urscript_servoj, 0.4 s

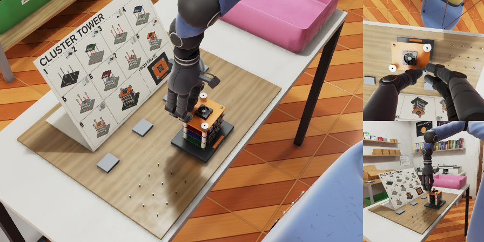R joints 123 21 -108 126 -68 21 83, 560 3 148, 0 -1 -100, -37 93 -1, 3, tips 0 -13 177, 15 13 178, -15 12 178. Torso joints 554. Camera -79 463 1088, 51 -35 -78, -57 -82 0
servoj([2.1433, 0.3666, -1.8871, 2.2010, -1.1864, 0.3710, 1.4432])
rq_move(249)
set_thumb([0.000, -0.013, 0.177])
set_index([0.015, 0.013, 0.178])
set_middle([-0.015, 0.012, 0.178])
set_torso([0.554])

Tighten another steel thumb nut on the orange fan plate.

servoj([2.1704, 0.3582, -1.9216, 2.2057, -1.1432, 0.3625, 0.6574])
set_thumb([0.000, -0.014, 0.177])
set_torso([0.555])
